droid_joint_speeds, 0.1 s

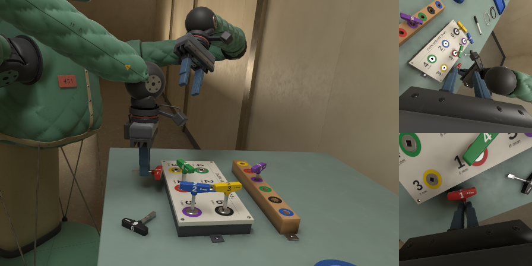R joints -43 133 36 125 105 -58 34, 637 -262 52, 5 2 -100, 43 -90 0, 8. L joints 103 29 -85 114 91 -54 71, 679 -151 249, 23 -64 -74, -39 -75 53, 36. Torso joints 507. Camera 1025 -850 361, -38 88 -28, 90 43 11

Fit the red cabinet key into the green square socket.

[0.15, -0.18, 0.07, 0.14, -0.26, 0.21, -0.17, 1.00, 0.00, -0.05, -0.02, -0.01, -0.04, 0.02, 0.06, 0.68, -0.009]
